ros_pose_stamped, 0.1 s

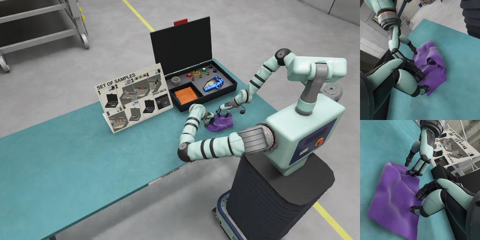R 446 28 25, 3 4 -100, 66 75 5, 25, tips 13 21 105, 18 58 106, 3 58 105. L 439 137 21, 0 -2 -100, -17 98 -2, 20, tips 13 -23 104, 18 -56 105, 3 -56 105. Base. Camera -321 802 1180, 57 -34 -75, -52 -85 0
right_pose: {position: {x: 0.4464, y: 0.0275, z: 0.0254}, orientation: {x: 0.353, y: 0.935, z: 0.024, w: 0.008}}
right_gripper: {position: 0.0248}
right_thumb: {thumb_x: 0.0128, thumb_y: 0.0206, thumb_z: 0.1045}
right_index: {index_x: 0.0180, index_y: 0.0580, index_z: 0.1055}
right_middle: {middle_x: 0.0031, middle_y: 0.0581, middle_z: 0.1054}
left_pose: {position: {x: 0.4388, y: 0.1368, z: 0.0208}, orientation: {x: -0.086, y: 0.996, z: -0.008, w: 0.001}}
left_gripper: {position: 0.0204}
left_thumb: {thumb_x: 0.0126, thumb_y: -0.0229, thumb_z: 0.1042}
left_index: {index_x: 0.0179, index_y: -0.0559, index_z: 0.1049}
left_middle: {middle_x: 0.0034, middle_y: -0.0558, middle_z: 0.1049}
base: {forward: 0.0000, left: 0.0000, turn_left: 0.000}

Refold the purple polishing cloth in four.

right_pose: {position: {x: 0.4468, y: 0.0276, z: 0.0219}, orientation: {x: 0.353, y: 0.935, z: 0.024, w: 0.009}}
right_gripper: {position: 0.0252}
right_thumb: {thumb_x: 0.0129, thumb_y: 0.0204, thumb_z: 0.1046}
right_index: {index_x: 0.0179, index_y: 0.0585, index_z: 0.1055}
right_middle: {middle_x: 0.0032, middle_y: 0.0582, middle_z: 0.1053}
left_pose: {position: {x: 0.4384, y: 0.1362, z: 0.0172}, orientation: {x: -0.087, y: 0.996, z: -0.007, w: 0.001}}
left_gripper: {position: 0.0202}
left_thumb: {thumb_x: 0.0131, thumb_y: -0.0229, thumb_z: 0.1039}
left_index: {index_x: 0.0179, index_y: -0.0560, index_z: 0.1049}
base: {forward: -0.0001, left: 0.0000, turn_left: 0.000}
